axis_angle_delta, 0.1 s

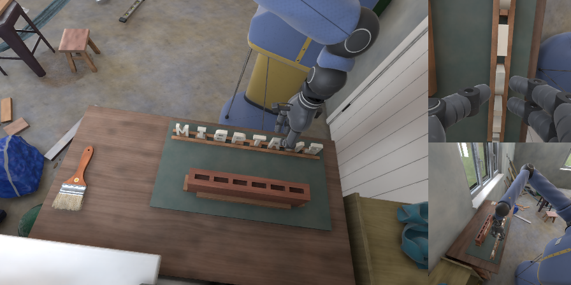R 574 108 118, 0 0 -100, -94 -34 0, 22, tips 0 -23 176, 15 21 178, -15 21 178. Base. Camera 1011 18 736, -44 -14 -89, -45 89 8

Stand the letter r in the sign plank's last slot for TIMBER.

position: 0.0 -0.1 -0.2; rotation: 0.44 0.42 0.79 0.1; gripper: 2.2; thumb: 0.0 0.0 -0.1; index: 0.0 0.0 0.0; middle: 0.0 0.0 0.0
base: 0.0 0.0 0.0
